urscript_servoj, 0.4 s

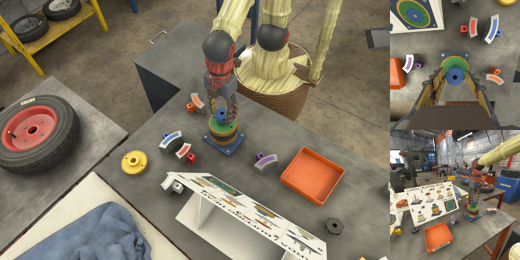R joints -9 -7 20 101 -1 65 9, 490 74 156, 1 -1 -100, 2 -100 1, 58. Torso joints 28. Camera 961 457 935, -38 -44 -81, -62 77 -12
servoj([-0.1632, -0.1188, 0.3528, 1.7637, -0.0094, 1.1292, 0.1503])
rq_move(144)
set_torso([0.028])

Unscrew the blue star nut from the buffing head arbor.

servoj([-0.1594, -0.1167, 0.3591, 1.7661, -0.0018, 1.1226, 1.0270])
set_torso([0.033])
